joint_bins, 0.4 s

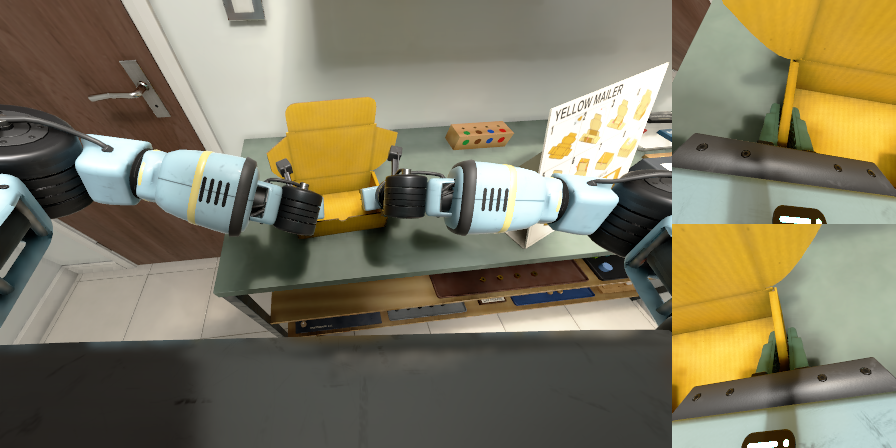R joints 103 34 -97 110 31 -72 78, 575 -116 28, 68 5 -73, 15 -99 8, 13. L joints 117 20 -114 109 43 -83 107, 540 93 24, 64 18 -75, 14 -98 -11, 14. Torso joints 414. Base. Head -1 55. Camera 176 -2 470, 57 -1 -82, -2 -100 0

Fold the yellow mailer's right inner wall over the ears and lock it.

126 127 127 126 126 129 129 20 128 128 128 128 128 128 128 23 128 128 128 128 128 128
